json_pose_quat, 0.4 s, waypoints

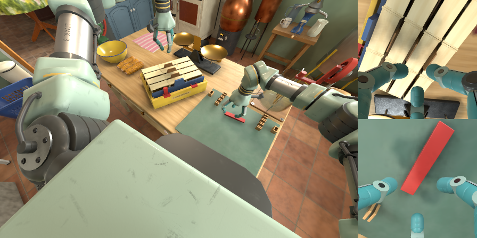R 551 -8 864, 0 -1 -100, -100 -4 0, 56, tips 0 -36 147, 31 18 147, -31 18 147. L 577 425 1062, 0 0 -100, -46 89 -1, 27, tips 0 21 147, 19 -11 147, -19 -11 146. Base. Head 32 59. Camera 84 38 1401, 43 27 -86, 53 -85 0
{"right": {"position": [0.551, -0.008, 0.864], "rotation": [0.002, 0.719, -0.695, 0.002], "gripper": 0.056, "thumb": [0.000, -0.036, 0.147], "index": [0.031, 0.018, 0.147], "middle": [-0.031, 0.018, 0.147]}, "left": {"position": [0.577, 0.425, 1.062], "rotation": [0.000, -0.238, 0.971, -0.003], "gripper": 0.027, "thumb": [0.000, 0.021, 0.147], "index": [0.019, -0.011, 0.147], "middle": [-0.019, -0.011, 0.146]}, "base": [0.000, 0.000, 0.000], "head": [0.564, 1.033]}

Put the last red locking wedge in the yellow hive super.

{"right": {"position": [0.551, -0.012, 0.824], "rotation": [-0.006, 0.722, -0.691, -0.001], "thumb": [0.000, -0.037, 0.147]}, "left": {"position": [0.578, 0.423, 1.062], "index": [0.019, -0.010, 0.147]}, "head": [0.562, 1.033]}
